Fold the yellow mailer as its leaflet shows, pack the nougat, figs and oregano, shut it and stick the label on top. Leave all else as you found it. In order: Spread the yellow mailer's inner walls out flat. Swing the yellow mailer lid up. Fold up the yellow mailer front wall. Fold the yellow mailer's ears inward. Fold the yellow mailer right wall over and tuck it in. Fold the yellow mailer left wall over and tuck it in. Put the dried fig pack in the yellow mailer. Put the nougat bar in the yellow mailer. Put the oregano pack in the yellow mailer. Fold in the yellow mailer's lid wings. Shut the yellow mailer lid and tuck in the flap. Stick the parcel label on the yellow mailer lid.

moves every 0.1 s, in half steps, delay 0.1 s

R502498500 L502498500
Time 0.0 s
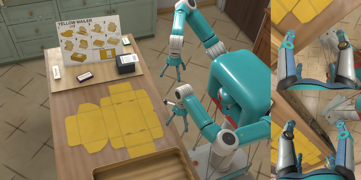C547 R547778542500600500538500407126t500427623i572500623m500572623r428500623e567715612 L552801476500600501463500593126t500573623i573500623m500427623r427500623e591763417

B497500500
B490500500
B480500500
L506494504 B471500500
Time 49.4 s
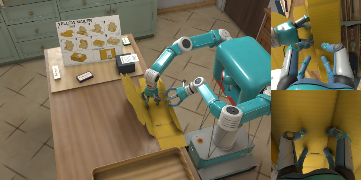C547 R517828530499600499413500549070t500458623i542500623m500542623r458500623e564766586 L546812523421561507550556567044t500528623i528500623m500471623r471500624e605764450

L567496516
R502508504i491500499 L563488516r501500499e500484506
R502498504 L557474514r500500499e503472508
R504492504502502500500 L547470511e505470508
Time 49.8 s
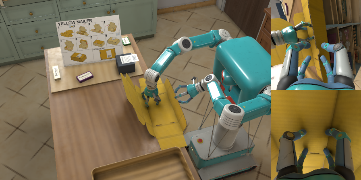C547 R517828530500600500413500549070t500458623i537500623m500542623r458500623e564766586 L560809526421561507550556566044t500528623i528500623m500471623r472500623e606761451

R508486501500504500500i500500501 L537472508r499500500e504478506
R514488501500506500500i506500501m500499500r501500500 L522484505
R516498501500508500500i507500500r502500499
R510512501500506500500i505500500
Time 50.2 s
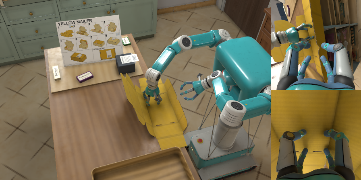C547 R520827530500600500415500553070t500458623i539500623m500542623r457500624e563763588 L564806527421561507550556566044t500528623i528500623m500471623r472500623e606758452

R504522502
R502516500
R502516502
Ri502500500
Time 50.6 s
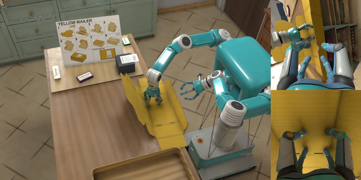C547 R520828530500600499416500554070t500458623i540500623m500541623r458500623e563764589 L565806527421561507550556566044t500528623i528500623m500471623r472500623e606758452

hold
Ri503500501m500500501 L502498496504498498500t500505500i505500500m500495500r495500500
L508496471527478490500t500506500i506500500r494500500
Rr501500501 L515494447553456482500m500495500
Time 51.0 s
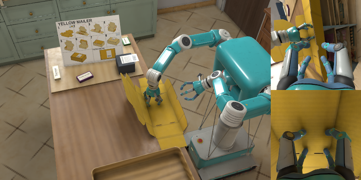C547 R520828530500600499416500554070t500458623i540500623m500541623r458500623e563764589 L565805525423563507547548574050t500532623i532500623m500468623r468500623e608759449

L516496435563446480500
Ri504500501 L516496433563442478500
R502518502m500501500 L518496433561440478500
L518496435559440478500e558514442
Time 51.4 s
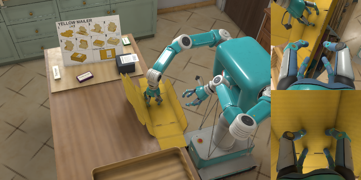C547 R520828530499600500416500554070t500458623i540500623m500541623r458500623e563764589 L570805510431572508511500599055t500534623i534500623m500466623r466500623e618766434

Ri505500501 L516496435557438478500
L516496435555436478500
L518496435553434478500
Ri505500501 L516496435551434477500
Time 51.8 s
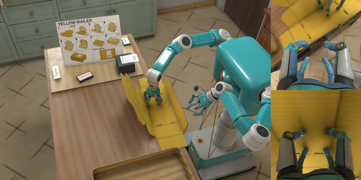C547 R520828531499600500416500554070t500458623i541500623m500542623r458500623e563764589 L574804495440580508460461583055t500534623i534500623m500466623r466500623e632768424

R502520502 L510502433543440477500
Ri506500501 L499512432535452480500
L483530429523474484500e553508478
L469544426511492489500e541516483
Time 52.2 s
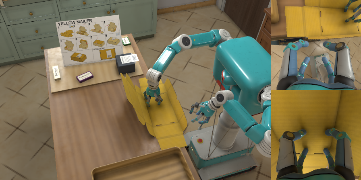C547 R520828531499600500416500554070t500458623i541500623m500542623r459500623e563764589 L574808480450586511429452552055t500534623i534500623m500466623r466500623e645770417

Rr500500501 L463550424507502489500
R500520500 L463546430507504489500
Ri506500502 L477528455
Ri507500502
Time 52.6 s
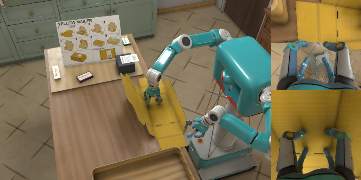C547 R520828531500600500416500554070t500458623i541500623m500542623r458500623e563764588 L567817467456588516427454550055t500534623i534500623m500466623r466500623e649774416

L498500498
L498500502
L495500516
L492498531
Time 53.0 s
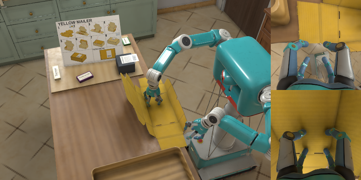C547 R520828531499600499416500554070t500458623i541500623m500542623r458500623e563764589 L567817468455588516427454550055t500534623i534500623m500466623r466500623e648775416

Ri508500501 L490498537
Rt500500499 L486498533500500498500
L463496516503502484500
L440494502506504474500
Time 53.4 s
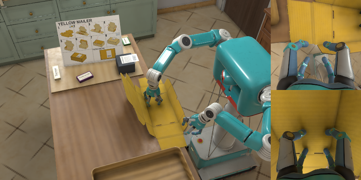C547 R520828531499600500416500554070t500458623i541500623m500542623r459500623e563764589 L563817474460590517425457550055t500534623i534500623m500466623r466500623e639776419

Rt500500501i508500501 L434488502505504480500
Rt500500501 L436484508503502488500
Ri509500502r500500502 L439488520503500488500
Rm500500501 L442496534501500482500
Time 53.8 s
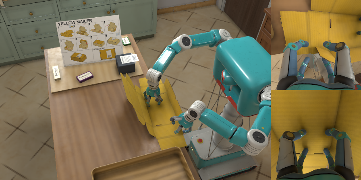C547 R520828531499600500416500554071t500458623i541500623m500542623r459500623e563764589 L549815476473594521421466551055t500534623i534500623m500466623r466500623e624777427

L451506545490502471500
Ri510500501m500499500r499500501 L463512551479502461500
L478518556482502463500
L490524557492500468500r499500501
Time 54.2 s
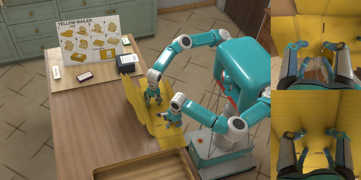C547 R520828531500600500416500554071t500458623i541500623m500542624r459500623e563764588 L542817487498599511416492554055t500534623i534500623m500466623r466500623e606774447

L504526556499500478500
L513524551501500486500
L510514531
Rr498500501 Lr499500500
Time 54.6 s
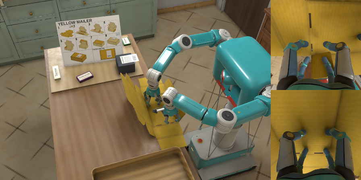C547 R520828531499600500416500554070t500458623i541500623m500542623r459500623e563764588 L544822497510599511416503554055t500534623i534500623m500466623r466500624e601776455

Ri511500501
L500496496500500504500
L499486486505500522500
L500474474509498542500
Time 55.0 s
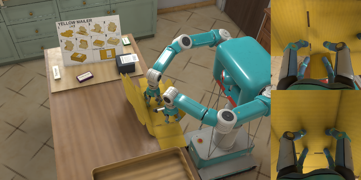C547 R520828531500600500416500554070t500458623i541500623m500542623r459500623e563764588 L544821496503599512416496554055t500534623i534500623m500466623r466500624e603776451

L502466468511496549500
Ri512500501 L504466466511496547500
L505478450508498530500
L510488433503500512500r499500499
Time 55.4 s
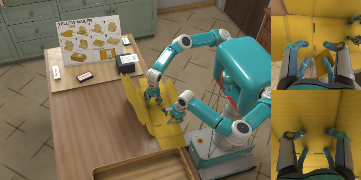C547 R520828531499600500416500554070t500458623i541500623m500542623r459500623e563764588 L544815489472594519421467551055t500534623i534500623m500466623r466500624e614776437

L523492420
Ri512500501 L535490420r500500499
L525494450r501500500
Rr497500501 L507498484r500500501
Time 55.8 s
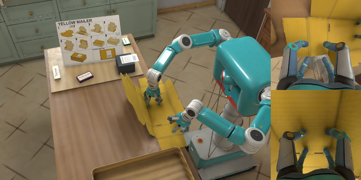C547 R520828531499600500416500554070t500458623i541500623m500542623r459500623e563764588 L550813472469593519422464551055t500534623i534500623m500466623r466500623e627776426

Ri513500501r497500500
hold
hold
hold
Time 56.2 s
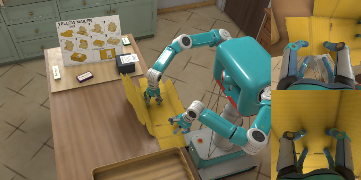C547 R520828531499600499416500554070t500458623i541500623m500542623r459500623e563764589 L550813472470593519422464551055t500534623i534500623m500466623r465500624e627776426

hold
Rr497500501 L496500498
hold
hold
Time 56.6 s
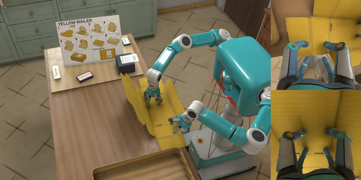C547 R520828531499600499416500554070t500458623i542500623m500542623r459500623e563764589 L550813472470593519422464551055t500534623i534500623m500466623r465500624e627776426

Rm500501500
Ri513500501
L489494483504492496500
Rr496500501 L473484452507478489500
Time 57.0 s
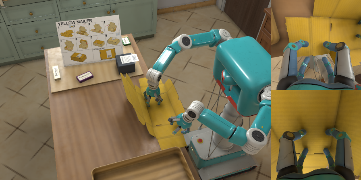C547 R520828531499600499416500554070t500458623i542500623m500542623r459500623e563764589 L549813471471594519420465548055t500534623i534500623m500466623r465500624e627776426

L454486441513470487500
Rt500500499 L441502456519472487500
L430520473527474488500
L423532485531474490500
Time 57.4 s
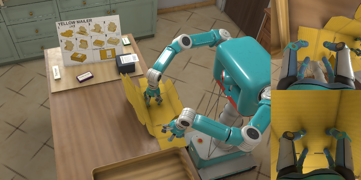C547 R520828531499600499416500554070t500458623i542500623m500542623r458500623e563764589 L537813461475593528409468525055t500534623i534500623m500466623r465500624e619777431

Rt500500501 L427534491530476492500
L442528496524482492500
L452522495520486495500
L456520495518486495500
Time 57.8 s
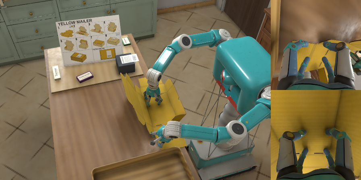C547 R520828531499600499416500554070t500458623i542500623m500542623r458500623e563764589 L523819460476587542404471506055t500534623i534500623m500466623r465500624e608782444

L472512498512490495500
Rr497500502 L490504499
L496500496
Rt500500499 L498500498
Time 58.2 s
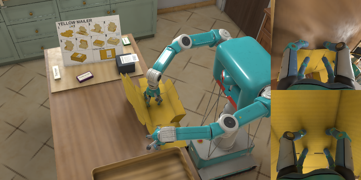C547 R520828531499600499416500554071t500458624i543500623m500542623r458500623e563764589 L520821460476586546404473500055t500534623i534500623m500466623r465500624e603781451

Rm500499500 L495500512
Rr496500501 L492500527500502500500
L490500535502502498500
L492498535500502498500
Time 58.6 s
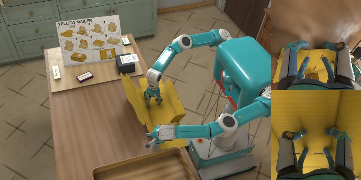C547 R520828531499600500416500554070t500458623i543500623m500542623r459500623e563764588 L519821465477585546404473501055t500534623i534500623m500466623r465500624e602781453

L506494524490510505500
Rt500500501i511500501 L525488510481520511500
L538486501475526514500
L537486508467538514500t500499501
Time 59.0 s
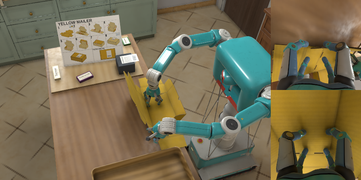C547 R520828531499600500416500554070t500458623i543500623m500541623r458500623e563764589 L523819468476589538407468517056t500535623i534500623m500466623r465500624e607781444

L533488514457550515500
L530488530465542510500
Ri510500501 L529488544482522503500
L520492559482506495500
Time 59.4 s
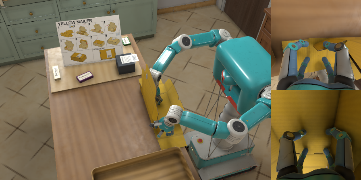C547 R520828531499600499416500554070t500458623i542500623m500541623r458500624e563763589 L531817472477595522418469548054t500533624i534500623m500466623r465500624e611777440

R502522502502500498500 L509496578471502490500
R504522502502500498500i507500500 L495504580473502490500
Ri502500500 L486518565486502493500t500502500
Rt500503499i499500499m500496499r502500500 L472526558t500502499
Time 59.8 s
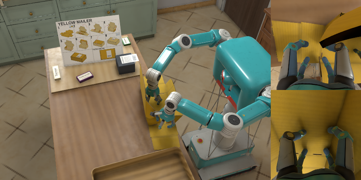C547 R519828531499600500416499554070t500459623i549500623m500541623r455500623e563764589 L531818487483598508416481552055t500534624i534500623m500466623r465500624e604774450

Rt500508498i488500499m500488498r512500498 L461528547496502496500
Rt500514497i479500497m500481496r520500496 L470520530
Ri478500498r521500497
R506518500t500495502i494500501m500508502r501500502
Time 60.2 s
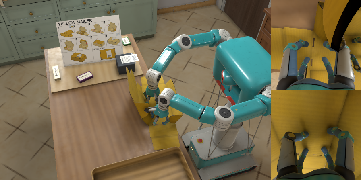C547 R520829530499600499416500554042t500470621i541500621m500526620r468500620e563764589 L525822493484598506416483552055t500534623i534500623m500465623r465500624e599776459

Rt500488502i500500502m500516503r489500503
Rt500485503i504500503r484500504 L507486486510502505500
Rt500486502m500512502r483500503 L519464461527502512500
Rt500489501i504500502m500511501r483500502 L526462438525502510500t500501501
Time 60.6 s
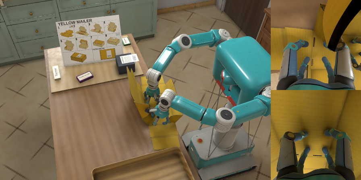C547 R520828530499600499416500554064t500461623i539500623m500538623r466500622e563763589 L527819489480597516418474551056t500535623i534500623m500465623r465500624e603777451

Rt500491501m500509501r482500502 L526478432512502505500t500500501
Ri505500501r483500501 L515490423
Ri506500501r484500501 L504492408t500499500
Rt500499500r485500501 L499494430
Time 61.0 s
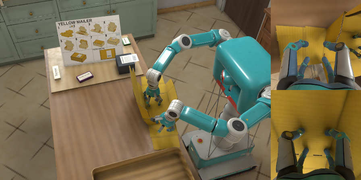C547 R520828530499600499416500554077t500454624i539500623m500544623r458500623e563764589 L530816472477595522419469550056t500535623i534500623m500465623r465500624e611777440

Rt500501500i507500501r487500501 L500498474
Rm500502500
Rt500502500i508500501
Rt500503500m500501500r489500501
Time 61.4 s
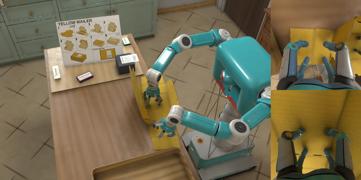C547 R520828530499600499416500554078t500454623i539500623m500545623r456500623e563764589 L530816468477595522419469550055t500534623i534500623m500465623r465500624e612777439

Ri509500501r490500501
Rt500504500m500499500
Rt500504500i509500501 L500496500
Rt500505500i510500501m500498501r491500502
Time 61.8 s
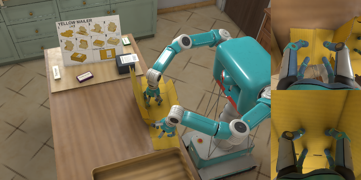C547 R520828530499600499416500554076t500455624i540500623m500545623r456500623e563764589 L530815468477595522419469550055t500534623i534500623m500465623r465500624e612777439

Rt500505499
Rm500497500
Rt500501500i508500500m500496500r492500501
Rt500499500 L498492502502488498500t500495500i495500500m500505500r506500500
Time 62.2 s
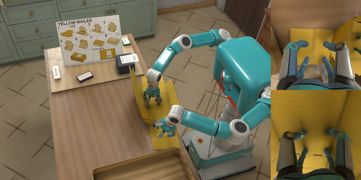C547 R520828531499600500416500554070t500460623i543500623m500543624r457500623e563764588 L531815468477595522419469550055t500534623i534500623m500465623r465500624e612777439

L491476509511452487500
Rt500499500i507500501r492500501 L485460513518420477500t500495500i495500500m500505500r506500500
Rt500499500i506500501 L485454515518410473500t500495500i495500500m500505500r506500500
L485458523516408473500t500495500i495500500m500505500
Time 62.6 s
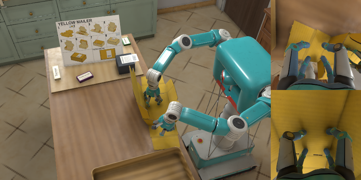C547 R520828531499600500416499554071t500459623i544500623m500543623r457500623e563764588 L528808470481596522402480500044t500528623i529500623m500471623r472500624e608772445

Ri505500501m500497499r493500501 L483478547516406473500t500494498i492500497m500508497r509500497
L484502563515418477500t500499500i499500500m500501500r502500500
Ri504500501 L487532545507454487500i499500500m500501500
Rm500501500 L489548523t500501501r498500501
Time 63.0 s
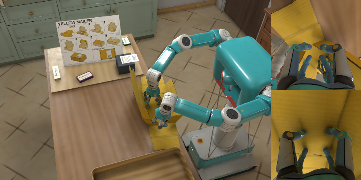C547 R520828531499600500416500554069t500459623i544500623m500540623r457500623e563764588 L525807480484596521414497448035t500524623i524500622m500476622r477500623e603770452

Ri503500501r493500501 L491552511
Rr494500501 L491546509
Ri503500501 L493540509
L495534508
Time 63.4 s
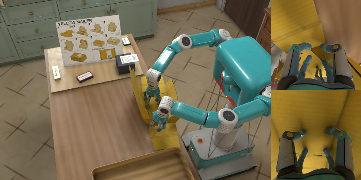C547 R520828531499600500416500554069t500459623i543500623m500541623r457500623e563764589 L523819483484596521416498446036t500525623i525500623m500475623r476500623e601776454

Ri502500501 L496516504
Rr495500501
L500498500
Ri501500501
Rr496500501 Lt500495500i496500501m500504501r505500500
Rr496500502
